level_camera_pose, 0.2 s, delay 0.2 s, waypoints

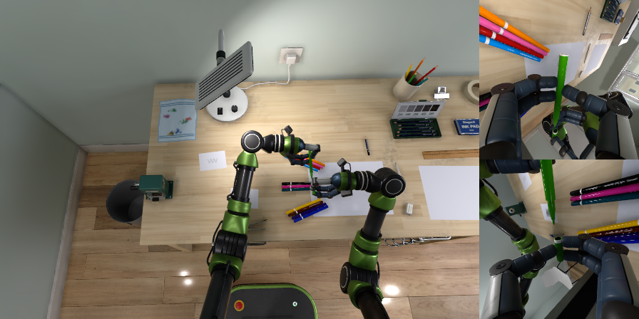R 233 948 260, -77 64 -4, 64 76 -12, 5, tips 0 -11 128, 12 11 130, -12 11 130. L 249 960 379, 75 65 -11, 66 -75 6, 4, tips 0 12 128, 12 -10 130, -12 -10 130. Camera 1076, -1 93 36, 100 1 0
R558737315423564496564576488005t500500500i500500500m500500500 L562740345575565489566425506004t500500500i500500500m500500500

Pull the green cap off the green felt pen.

R566738317423564496564576488000t500508497i500492495m500490494 L563740344575565489565425506000t500492496i500508495m500508496
